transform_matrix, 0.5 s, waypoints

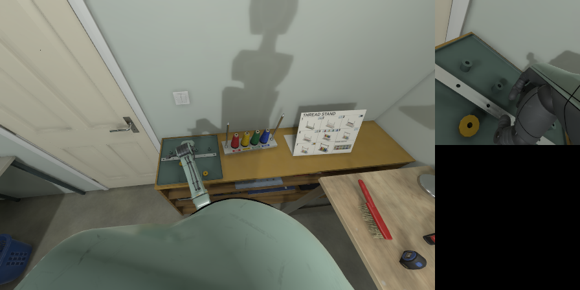R 496 426 36, 1 0 -100, 86 51 1, 21, tips 22 28 129, 23 84 130, 8 52 90, -13 49 80. Base. Head 24 54. Camera 97 30 865, 54 24 -81, 41 -91 0
matrix: -0.511 0.860 0.008 0.496 0.860 0.511 0.005 0.426 0.000 0.009 -1.000 0.036; gripper: 0.021; thumb: 0.022 0.028 0.129; index: 0.023 0.084 0.130; middle: 0.008 0.052 0.090; ring: -0.013 0.049 0.080
base: 0.000 0.000 0.000
head: 0.420 0.937

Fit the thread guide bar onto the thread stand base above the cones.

matrix: -0.513 0.859 0.007 0.496 0.859 0.513 0.004 0.426 0.000 0.008 -1.000 0.004; index: 0.022 0.084 0.131; middle: 0.008 0.053 0.090
